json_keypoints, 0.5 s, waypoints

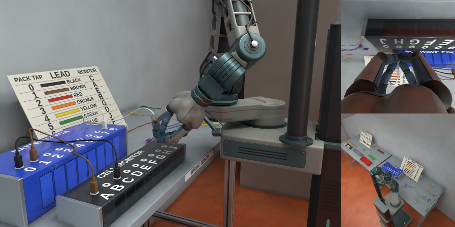R 279 319 104, 70 -2 -72, 51 72 47, 5, tips 0 -6 157, 10 0 158, 0 17 155, -17 0 155. Base. Camera -119 1043 360, 45 -87 -23, -89 -46 -1
{"arm": {"points": [195.4, 322.1, 189.8, 272.7, 310.4, 97.9, 285.1, 328.1, 109.4], "thumb": [0.0, -6.2, 156.5], "index": [10.0, 0.0, 157.6], "middle": [0.0, 17.3, 155.0], "ring": [-16.7, 0.0, 155.0]}, "base": [0.0, 0.0, 0.000]}

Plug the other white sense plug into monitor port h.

{"arm": {"points": [197.4, 321.2, 184.6, 274.0, 311.4, 92.2, 284.3, 325.8, 101.4], "thumb": [0.0, 14.8, 142.1], "index": [-22.8, 0.0, 132.7], "middle": [0.0, -10.0, 137.6], "ring": [11.3, 0.0, 136.7]}, "base": [0.1, 0.0, -0.001]}
